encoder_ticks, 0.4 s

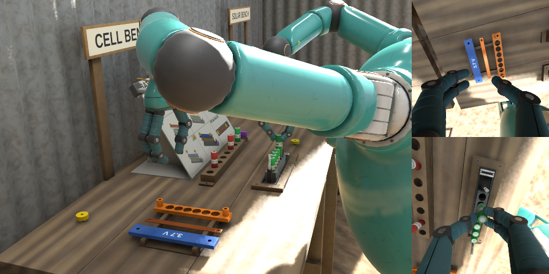R joints 121 60 -90 124 -75 76 56, 373 -98 952, -2 -1 -100, -86 -51 3, 7, tips 0 -11 145, 12 12 146, -12 13 146. L joints 108 101 -72 121 -69 94 -45, 384 336 1042, 0 0 -100, -1 -100 0, 39, tips 0 29 146, 12 -27 146, -12 -27 146. Torso joints 437. Base. Camera -141 905 1322, 58 -76 -31, -80 -59 -4
3422,2728,1021,3458,1190,2916,2682,7,0,-11,145,12,12,146,-12,13,146,3281,3198,1228,3423,1269,3115,1541,39,0,29,146,12,-27,146,-12,-27,146,437,0,0,2048

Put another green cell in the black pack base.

3420,2729,1002,3459,1178,2895,2678,0,0,4,138,12,1,141,-12,2,141,3280,3198,1228,3423,1268,3114,1541,39,0,29,145,12,-28,146,-12,-28,146,437,0,0,2048
